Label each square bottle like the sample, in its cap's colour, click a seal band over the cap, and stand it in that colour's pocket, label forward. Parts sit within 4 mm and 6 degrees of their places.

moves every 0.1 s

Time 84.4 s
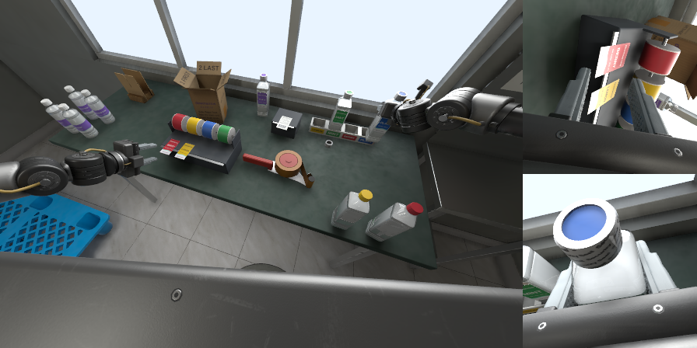C555 R627609399527550582595500469054e645549293 L405630363528558577520418554043e350557268

L501500500
hold
hold
R504499509 L502506506
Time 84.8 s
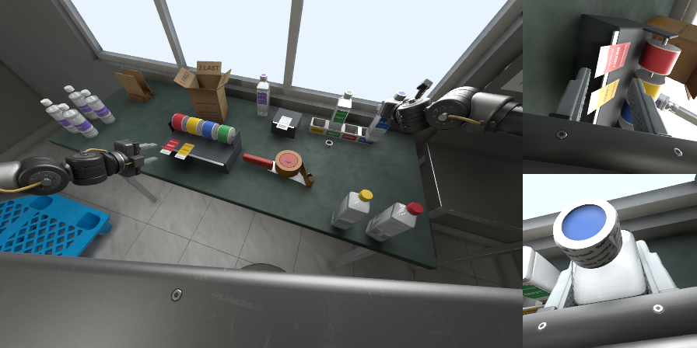C555 R627609399527550582595500469054e645549293 L406630363528558577520418554043e350557268

R507499520 L504511513
R510501528500500501500 L506514517
R510502530e485502517 L506513517
R508504522e487502515 L505511515
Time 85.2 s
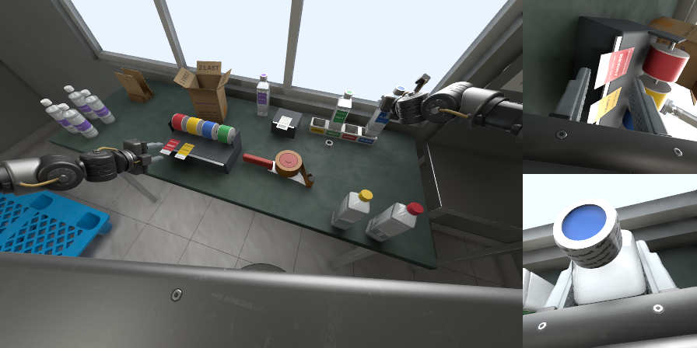C555 R631610410526550582595501469054e640550298 L408635369528558577520418554043e353559276

R504505513 L505509513
R502509504 L503506507
R501511501 L501502502501500500460
R500511499 L499499500501500500460
